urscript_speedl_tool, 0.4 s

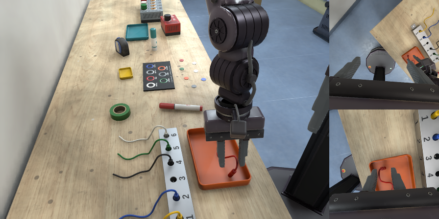R 127 445 348, 7 98 -17, -100 8 3, 32. L 210 198 170, 0 100 0, -78 0 63, 110. Camera 512, -3 64 76, 100 4 0

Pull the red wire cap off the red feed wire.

speedl(in_tool([0.009, -0.007, -0.119, 0.00, 0.00, 0.00]), a=5) # right
rq_move(182) # right
speedl(in_tool([-0.001, 0.000, 0.000, 0.00, 0.00, 0.00]), a=5) # left
rq_move(0) # left
